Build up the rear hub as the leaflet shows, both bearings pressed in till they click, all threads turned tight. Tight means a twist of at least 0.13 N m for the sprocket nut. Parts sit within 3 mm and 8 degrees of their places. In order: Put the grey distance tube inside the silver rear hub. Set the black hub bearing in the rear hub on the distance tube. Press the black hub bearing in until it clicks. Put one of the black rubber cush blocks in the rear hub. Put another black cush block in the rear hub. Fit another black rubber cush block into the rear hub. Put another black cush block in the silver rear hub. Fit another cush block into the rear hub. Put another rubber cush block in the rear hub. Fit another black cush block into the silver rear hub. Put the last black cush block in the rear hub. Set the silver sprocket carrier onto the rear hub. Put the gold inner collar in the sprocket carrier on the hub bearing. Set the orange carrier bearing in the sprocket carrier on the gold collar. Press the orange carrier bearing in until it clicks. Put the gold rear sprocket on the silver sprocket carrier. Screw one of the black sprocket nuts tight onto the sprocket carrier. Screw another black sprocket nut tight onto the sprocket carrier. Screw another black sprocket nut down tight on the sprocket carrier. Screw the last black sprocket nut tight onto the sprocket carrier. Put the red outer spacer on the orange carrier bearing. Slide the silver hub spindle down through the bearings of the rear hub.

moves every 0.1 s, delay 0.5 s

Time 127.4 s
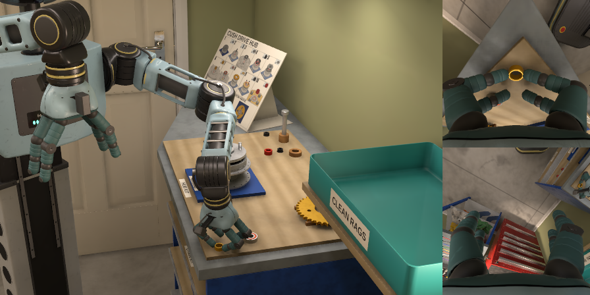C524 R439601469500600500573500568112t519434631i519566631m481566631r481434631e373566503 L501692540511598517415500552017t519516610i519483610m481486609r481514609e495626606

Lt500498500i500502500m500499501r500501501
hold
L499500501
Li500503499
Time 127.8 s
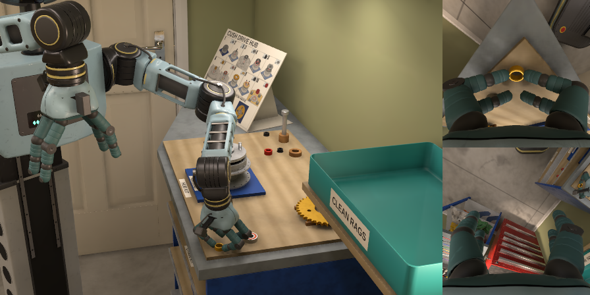C524 R439602469500600500573500568112t519434631i519566631m481566631r481434631e373566503 L501693540511598517415500552016t519516608i519484608m481487606r481513606e495626606

Lt500498499i500504498r500499500
Lm500501500
Lt500497498i500505497m500502499r500498499
Li500506497r500498499
Lt500496498m500502498r500498499
L499496501m500501499
L499488501m500501499
L500477509t500497499i500505498
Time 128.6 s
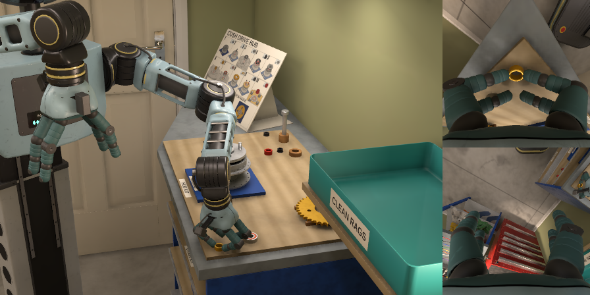C524 R439601469500600500573500568112t519434631i519566631m481566631r481434631e373566503 L501693540511598517415500552016t519516608i519483608m481487607r481513607e495626606

L501466522t500499500i500503499m500498502r500502502
L501461539501500500500m500497502r500503502
L502462554r500502501
L502466564t500498498i500504498m500499500
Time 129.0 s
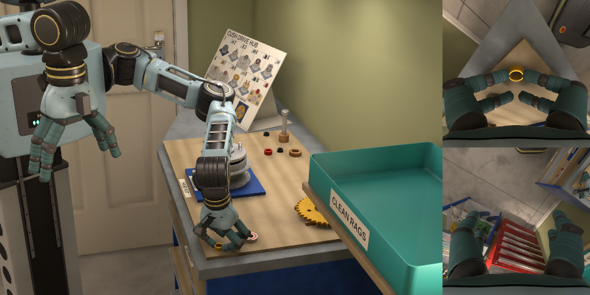C524 R439602469500600500573500568112t519434631i519566631m481566631r481434631e373566503 L501692540511598517415500552016t519516608i519484608m481489606r481511606e495626606

L502469570t500497498i500505497m500501499r500499499
L502471571m500502499r500498499
L502471572t500496498i500506496m500503498r500498498
L502471572
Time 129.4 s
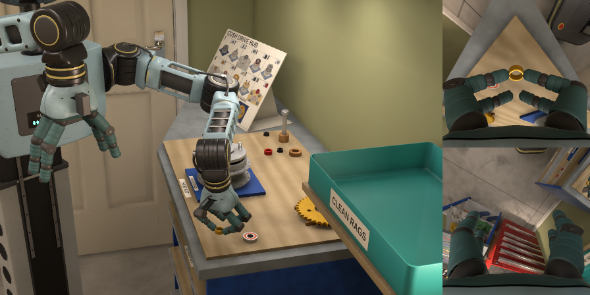C524 R439602469500600500573500568112t519434631i519566631m481566631r481434631e373566503 L502681549511598517415501552017t519516609i519483609m481487607r481513607e499622616

L502471572t500495498i500507497m500503499r500498499
L502471572
L502471572
L502472572
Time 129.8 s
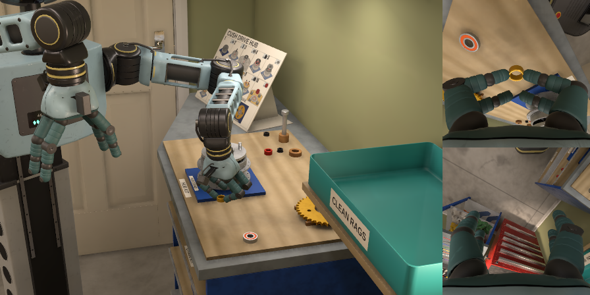C524 R439601469500600500573500568112t519434631i519566631m481566631r481434631e373566503 L503671573511598517415501552016t519516609i519484608m481488606r481511606e502617637

L502472571
L501477568
L501484564
L500496551
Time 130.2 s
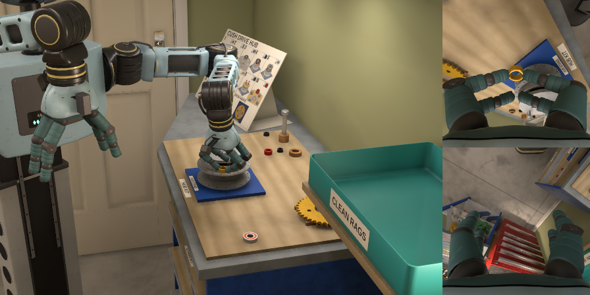C524 R439601469500600500573500568112t519434631i519566631m481566631r481434631e373566503 L504662595511598517415501552015t519515609i519484609m481491605r481510605e497611659

L500510533
L499519517
L499522506t500497499i500506497m500498502r500502502
L499518502t500498499i500504498m500496502r500503502
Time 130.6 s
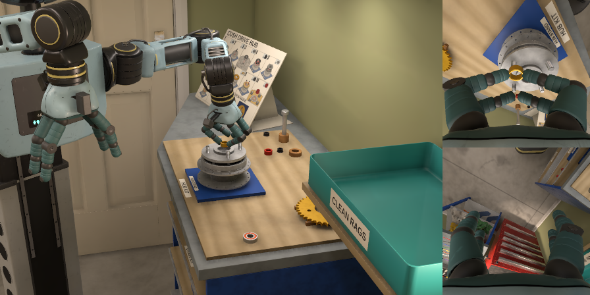C524 R439601469500600500573500568112t519434631i519566631m481566631r481434631e373566503 L505656613511598517415500552015t519515609i519484609m481491605r481510605e484606679

L499511501
hold
hold
L498500500
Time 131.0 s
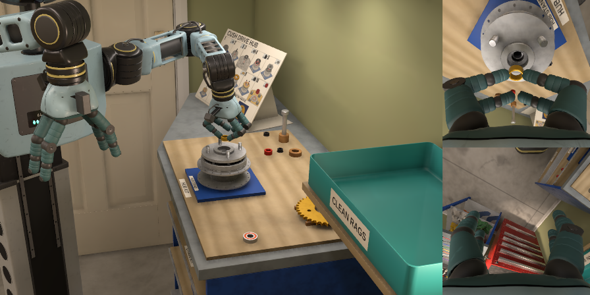C524 R439601469500600500573500568112t519434631i519566631m481566631r481434631e373566503 L505660622511598518415500552016t519515609i519484609m481491606r481510606e477604685

hold
hold
hold
hold
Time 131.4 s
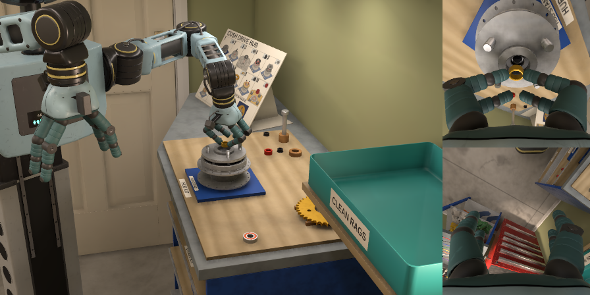C524 R439601469500600500573500568112t519434631i519566631m481566631r481434631e373566503 L505663622511598518415500552016t519516609i519483609m481487607r481513607e477604685

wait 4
L498501500
L497502500
L497503500
L497504500
hold
hold
hold
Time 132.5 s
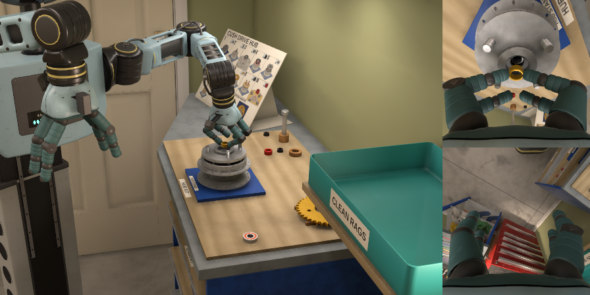C524 R439601469500600500573500568112t519434631i519566631m481566631r481434631e373566503 L505664622511598518415500552016t519516609i519483609m481487607r481513607e477604685

L499500500
hold
hold
Lt500499499i500502499
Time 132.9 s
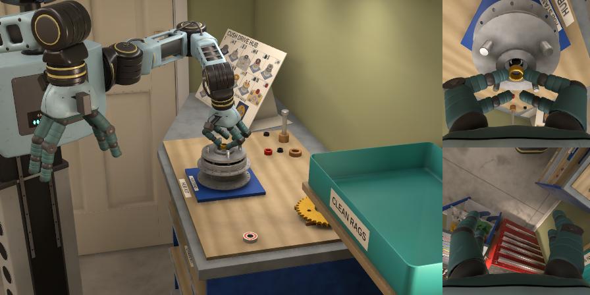C524 R439601469500600500573500568112t519434631i519566631m481566631r481434631e373566503 L504665622511598518415499552016t519516609i519483609m481487607r481513607e477604685

Lt500500499i500499500
Lt500502500i500498500m500498500r500502500
Lt500504500i500496500m500495500r500505500
Lt500509500i500492500m500490501r500510501
Li500491500m500491501r500510501
Li500491501m500493502r500508502
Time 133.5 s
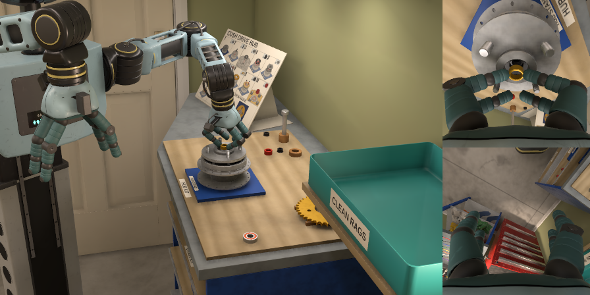C524 R439601469500600500573500568112t519434631i519566631m481566631r481434631e373566503 L505665622511598518415500552017t519516609i519483610m481487607r481513607e477604685

Lt500503500i500493500m500496501
Li500495501
Lt500500501m500498501
Lr500503501
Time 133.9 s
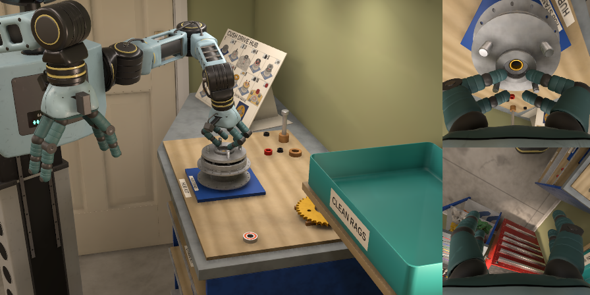C524 R439601469500600500573500568112t519434631i519566631m481566631r481434631e373566503 L504665622511598518415500552030t519524609i519478609m481480608r481520608e477604685

L498499500i500494501
L499496500m500497501r500504501
L499493500r500504502
L499487500i500496501r500504502
L498481500i500499500r500501501
L498478500t500500499i500501499m500501500r500499499
L498479501r500499499e501505500
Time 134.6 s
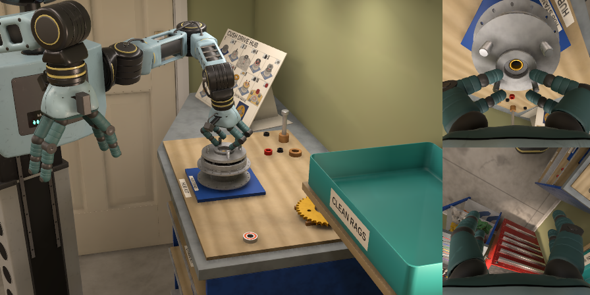C524 R439602469500600500573500568112t519434631i519566631m481566631r481434631e373566503 L504665622510598518415499552034t519525610i519475609m481477609r481523609e477604685

L498484501e500503501
L499490500e502503499
L499495500
hold
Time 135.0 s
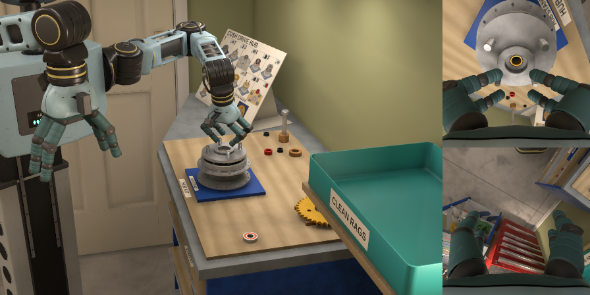C524 R439601469500600500573500568112t519434631i519566631m481566631r481434631e373566503 L505660621511598518415500552034t519525610i519474610m481475610r481526610e477604685

hold
hold
Lt500502503i500498503m500498503r500501503
Lt500510512i500490512m500489512r500510512
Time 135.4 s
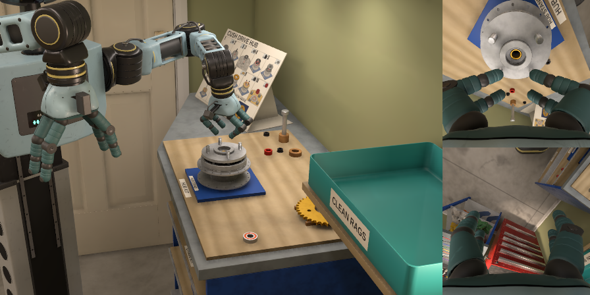C524 R439601469500600500573500568112t519434631i519566631m481566631r481434631e373566503 L504656622511598518415500552033t519525609i519475609m481476610r481525609e477605685

Lt500524520i500475521m500474520r500525520
Lt500532519i500465519m500465519r500535519
Lt500530510i500469511m500469511r500531511
Li500479503m500480503r500521503
Lt500509500
Lt500503500r500504500
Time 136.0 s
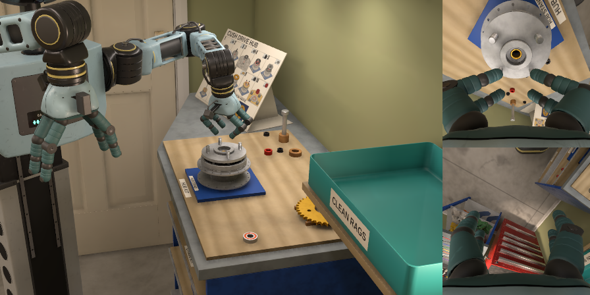C524 R439601469500600500573500568112t519434631i519566631m481566631r481434631e373566503 L504656622511598518415500552044t519531617i519470616m481470616r481530616e477605685

Li500499500
L499495499t500488500i500513500m500513500r500487500
L499489496499500500500i500513500m500513500r500487500
L501485485t500489500i500512500m500512500r500488500
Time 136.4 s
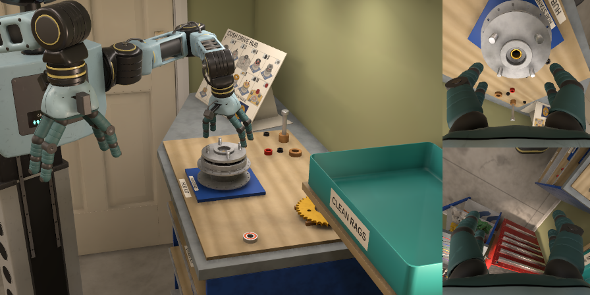C524 R439601469500600500573500568112t519434631i519566631m481566631r481434631e373566503 L504656622511598518415500552112t519564631i519436631m481436631r481564631e477605685

L504486467497500501500t500490500i500511500m500511500r500489500
L507492450496500502500t500489500i500512500m500512500r500489500
L509501437496500502500t500489500i500512500m500512500r500489500
L510508432495500502500t500490500i500511500m500511500r500489500
L509513430495500502500t500489500i500511500m500511500r500489500
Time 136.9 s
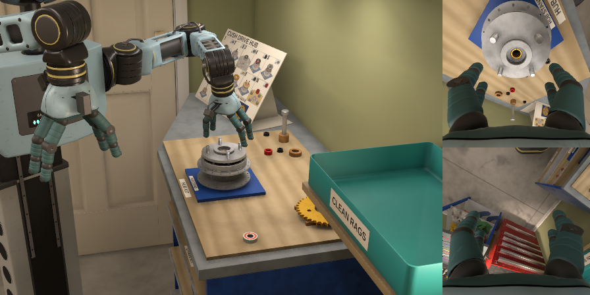C524 R439601469500600500573500568112t519434631i519566631m481566631r481434631e373566503 L505654621511598518415500552095t519556632i519444631m481445631r481556631e478605684

L509515429494500502500t500489500i500511500m500512500r500489500
L509515429494501502500t500493500i500506500m500506500r500493500
L509516428494501502500t500496499i500507499m500507499r500493499e521510438
L510516428494501502500t500496500i500505500m500504500r500496500
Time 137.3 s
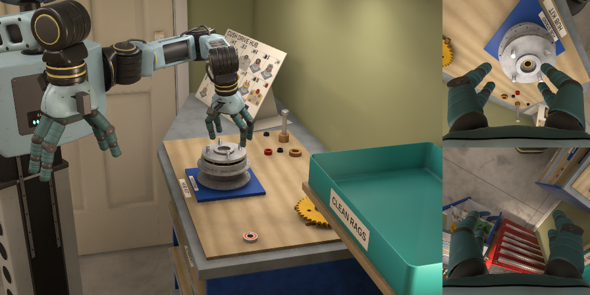C524 R439602469500600500573500568112t519434631i519566631m481566631r481434631e373566503 L507652606508599515415500552071t519543632i519457631m481457631r481544631e490608670

L510516429495500502500t500496499i500504499m500505499r500496499
L510516429494500502500t500493499i500509499m500509499r500491499
L509518433494500502500t500499500i500501500m500501500r500498500
L509521438495500502500m500498500
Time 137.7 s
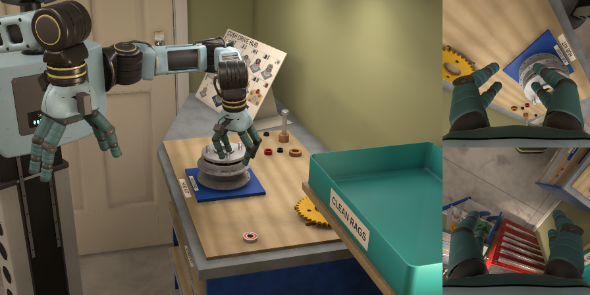C524 R439601469500600500573500568112t519434631i519566631m481566631r481434631e373566503 L511657584505599510415500552049t519532632i519467631m481468631r481534631e499612652

L507527450495500501500
L505532465
L502536480t500501500r500501500
L501535491i500499500
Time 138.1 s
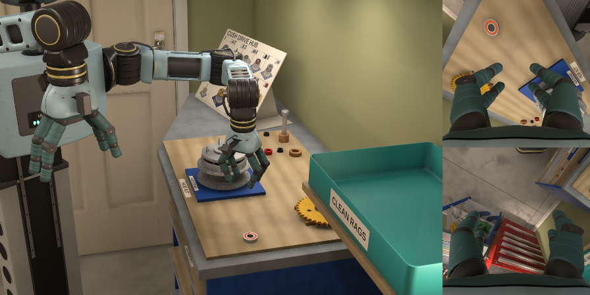C524 R439602469500600500573500568112t519434631i519566631m481566631r481434631e373566503 L514662562502600505415499552037t519527631i519473630m481474631r481527631e502614633

L500531497
L500526500
L500519501
L499512501
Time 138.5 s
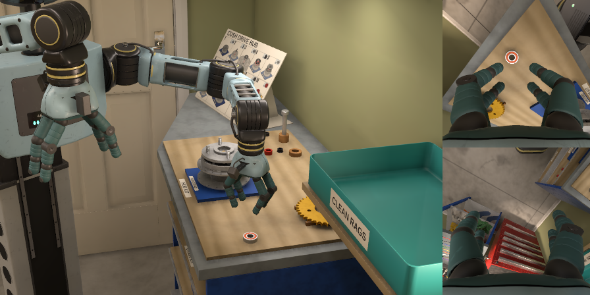C524 R439602469500600500573500568112t519434631i519566631m481566631r481434631e373566503 L516671546499600501415499552040t519528631i519472631m481471631r481528631e501618621

hold
hold
hold
hold
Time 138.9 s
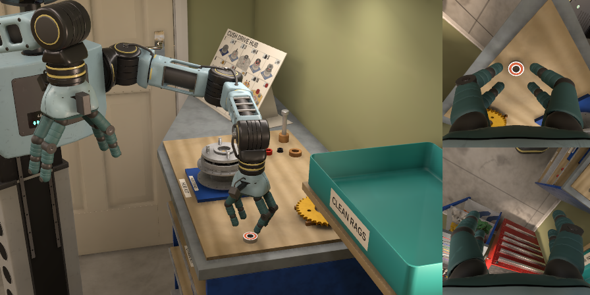C524 R439601469500600500573500568112t519434631i519566631m481566631r481434631e373566503 L517681545500600500415500552042t519529631i519471631m481471631r481529631e500621620

L500505501t500495500i500505500m500504500r500495500
L501511501
L501516501t500495500m500504500
L500516501t500499500i500501500m500501500r500499500
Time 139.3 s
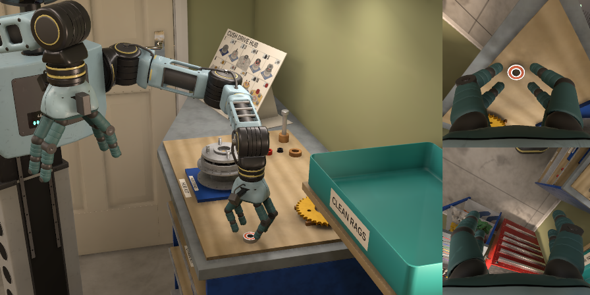C524 R439601469500600500573500568112t519434631i519566631m481566631r481434631e373566503 L517682545500600500415500552042t519529631i519471631m481471631r481529631e500622620

L499512501t500496499i500506499m500506499r500494499
L499506501t500499500i500501500m500502500r500499500
Lt500497499i500505499m500504499r500495499
Lt500501501i500499501m500500501r500501501
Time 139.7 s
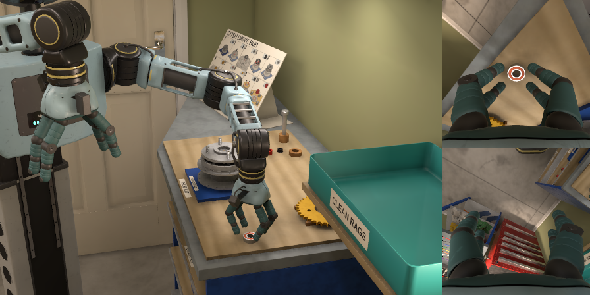C524 R439601469500600500573500568112t519434631i519566631m481566631r481434631e373566503 L517685545500600500415500552033t519524631i519475631m481474631r481525631e500623620

hold
hold
Lt500501500i500499500
Lr500501500
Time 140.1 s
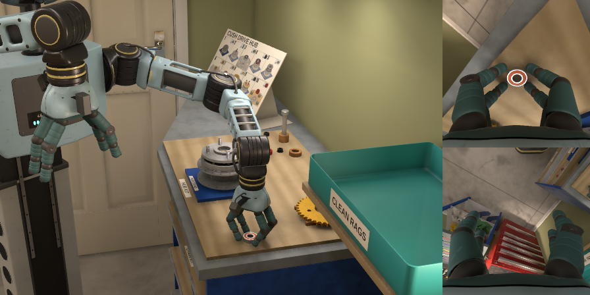C524 R439601469500600500573500568112t519434631i519566631m481566631r481434631e373566503 L517688545500600500415500552027t519522631i519478630m481477630r481521630e500624619

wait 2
Lt500495500i500505500m500505500r500495500
hold
Lt500495500i500505500m500505500
Lt500495500i500505500m500505500r500495500
Lt500495500i500505500m500505500r500495500
Lt500495500i500505500m500505500r500495500
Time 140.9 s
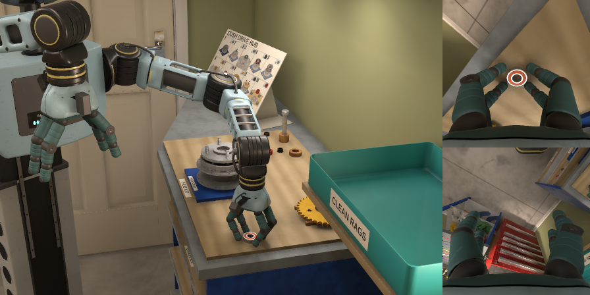C524 R439601469500600500573500568112t519434631i519566631m481566631r481434631e373566503 L517688545500600500415500552026t519521631i519479631m481479631r481521631e500624619

Lt500500499i500505500m500501500r500499500
Lt500497499i500504498m500505498r500496498
Lt500493497i500511495m500512495r500488495
Lt500487495i500517492m500519492r500481492
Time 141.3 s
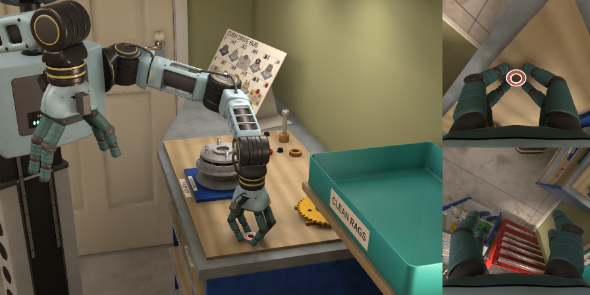C524 R439601469500600500573500568112t519434631i519566631m481566631r481434631e373566503 L517688545500600500415500552016t519516631i519484631m481483631r481516631e500624619

Lt500488495i500518492m500519492r500481492
Lr500482492
Li500517492
hold
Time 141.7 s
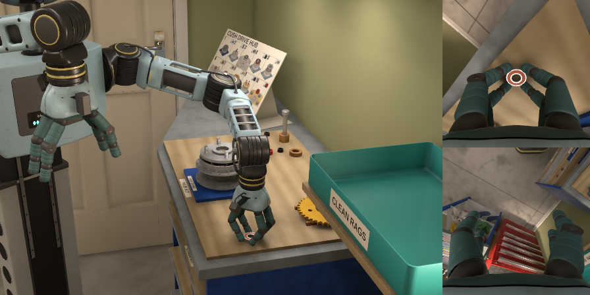C524 R439602469500600500573500568112t519434631i519566631m481566631r481434631e373566503 L517688545500600500415500552011t519514631i519486631m481485631r481515631e500624619

hold
hold
hold
hold
hold
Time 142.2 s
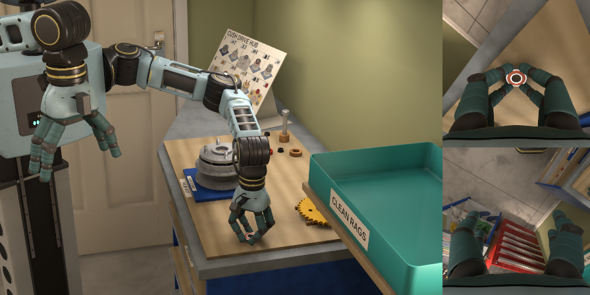C524 R439601469500600500573500568112t519434631i519566631m481566631r481434631e373566503 L517688545500600500415500552007t519511630i519488630m481487630r481513630e500624619

L499492502
L498483505
L495473519
L492466535
L489462550
L487462560
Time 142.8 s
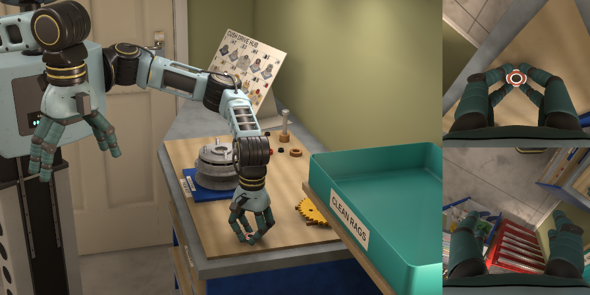C524 R439601469500600500573500568112t519434631i519566631m481566631r481434631e373566503 L517688545500600500415500552007t520511630i519488630m481487630r481513630e500624620

L485462564
L485463565
L485463565
L485463565
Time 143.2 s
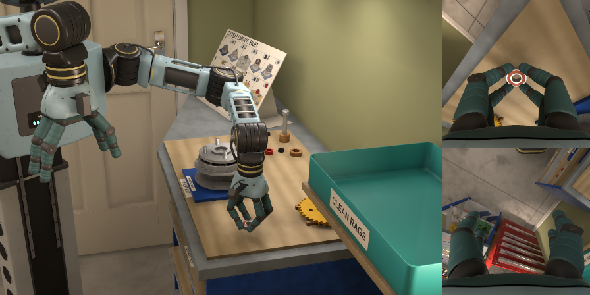C524 R439602469500600500573500568112t519434631i519566631m481566631r481434631e373566503 L516679553501600499415501552007t520511630i519488630m481487630r481513630e501620629

L485463566
L484462566i501516493r501482492
L484463566
L484463565
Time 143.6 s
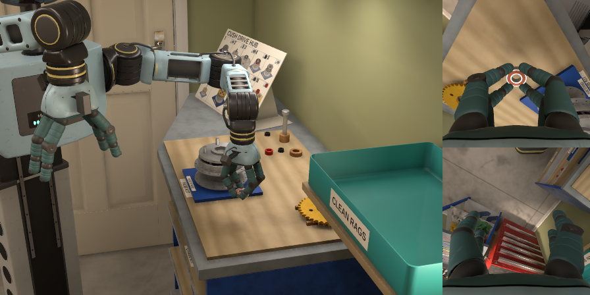C524 R439601469500600500573500568112t519434631i519566631m481566631r481434631e373566503 L511666575501600499415501552007t520511630i519488630m481487630r481513630e500615649

L485466564
L485473561
L488490550
L491508536e469495526
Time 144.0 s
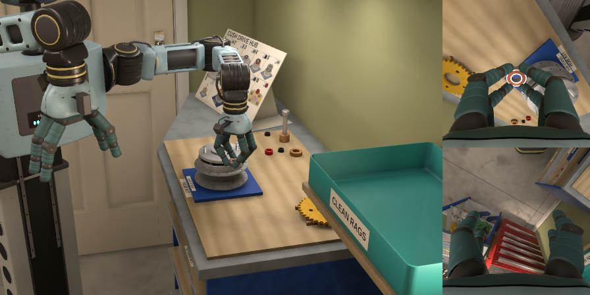C524 R439601469500600500573500568112t519434631i519566631m481566631r481434631e373566503 L507656593501600499415501552007t520511630i519488630m481487630r481513630e492609668

L494522521e481500515
L497528510e490501508
L498527504
L498522502
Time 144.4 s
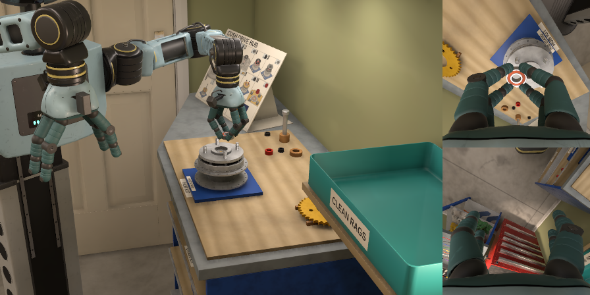C524 R439601469500600500573500568112t519434631i519566631m481566631r481434631e373567503 L503648612501600499415501552007t520511630i519488630m481487630r481513630e478604684

L498514501
Lt498491497i501516493m501516493r501482492
Li501516493m501516493r501482492
Li501516493m501517493r501482492
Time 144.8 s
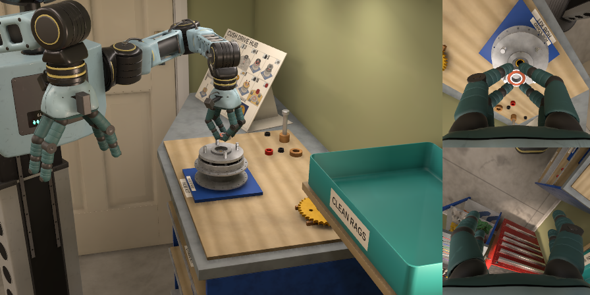C524 R439602469500600500573500568112t519434631i519566631m481566631r481434631e373566503 L502655617500600500415500552007t520511630i519488630m481487630r481513630e473604688

L499500500t499491496i501516493m501517492r501482491
Li501516493m501517492r501482492
Li501516493m501517492r501482492
Li501516493m501517492r501482492
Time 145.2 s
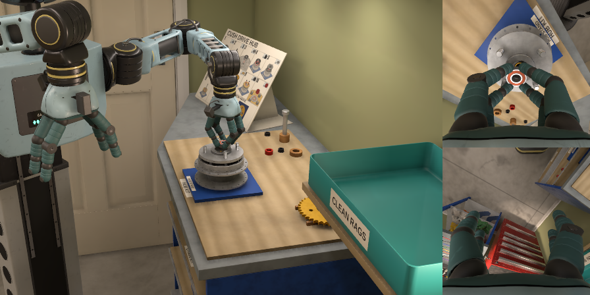C524 R439601469500600500573500568112t519434631i519566631m481566631r481434631e373566503 L502659617500600500415500552007t519511630i519488630m481487630r481513630e473603688

Li501516493m501517492r501482492
Li501516493m501517492r501482492
Li501516493m501517492r501482492
Li501516493m501517492r501482492
Li502516493m502517492r502482492
L498499500i502516493m502517492r502482492
L496500500i502516493m502517492r502482492
L494500499i502516493m502517492r502482491
L492501499i502516493m502517492r502482491
L492501499i502516493m502517492r502482492
L493502499i502516493m502517492r502482492
L495503500i502516493m502517492r502482492
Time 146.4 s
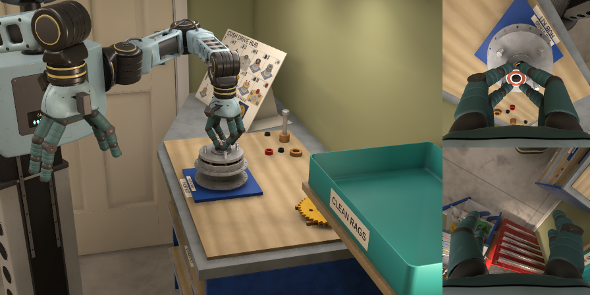C524 R439601469500600500573500568112t519434631i519566631m481566631r481434631e373566503 L502659617500600500415500552007t519511630i519488630m481487630r481513630e473603688

L497503500i502516493m502517492r502482492
Li502516493m502517492r502482492
Li502516493m502517492r502482492
Li502516493m502517492r502482492
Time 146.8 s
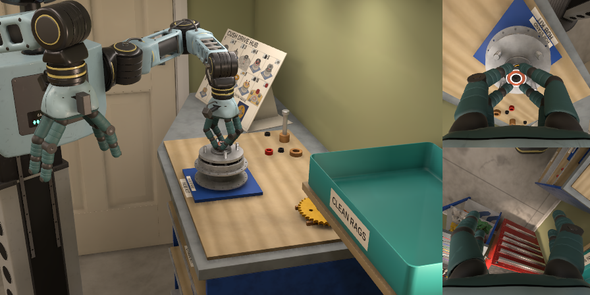C524 R439601469500600500573500568112t519434631i519566631m481566631r481434631e373566503 L500660617500600500415500552007t519511630i519488630m481487630r481513630e472603688

Li502516493m502517492r502482492
Li502516493m502517492r502482492
Lt499493497i501513495m501514494r501486494
Lt500497499i501505498m501505498r501494498
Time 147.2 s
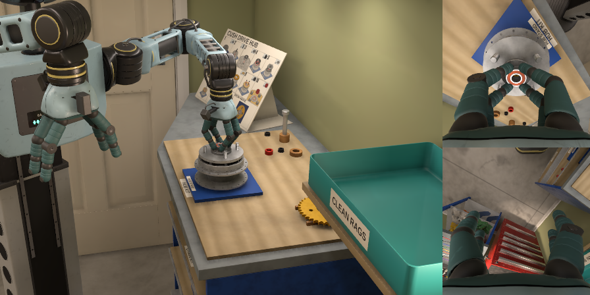C524 R439601469500600500573500568112t519434631i519566631m481566631r481434631e373566503 L500661617500600500415500552007t519511630i519488630m481487630r481513630e472603688

Lt500501500i500499500m500499500r500501500
Lt500503500i500497500m500497500r500503500
Lt500505500i500496500m500496500r500505500
Lt499510500i500491500m500491500r500509500
Lt499511500i500490500m500490500r500510500
Lt499508500m500490500r500510500
Lt500502501i500497501
Lm500500501r500501501
Lr500498501
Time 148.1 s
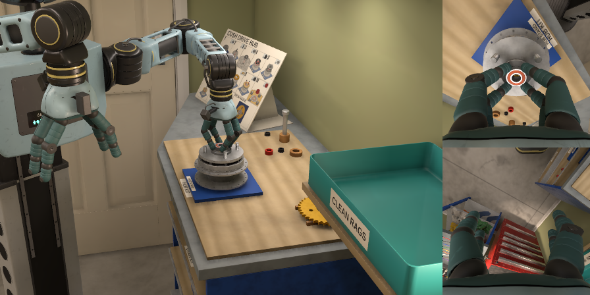C524 R439601469500600500573500568112t519434631i519566631m481566631r481434631e373566503 L500661616500600500415500552018t519517630i519483631m481483630r481518630e472603688

Li500501500m500503500r500497500
L499498500m500502500
L499495501501500500500
L500492502502500499500r500499500
L502491505506500496500
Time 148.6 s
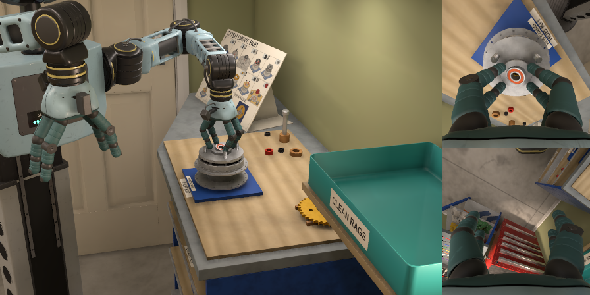C524 R439601469500600500573500568112t519434631i519566631m481566631r481434631e373566503 L500661617500600500415500552031t519523631i519476631m481475631r481525631e472603688

L504491508509500494500
L504493509511500493500
L504495508510500494500
L502496506
hold
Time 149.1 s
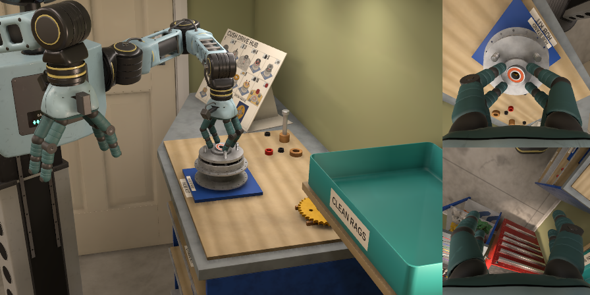C524 R439601469500600500573500568112t519434631i519566631m481566631r481434631e373566503 L500660617501600501415500552030t519523631i519477631m481477631r481524631e473603688

hold
hold
hold
Lt500495500i500505500m500505500r500496500
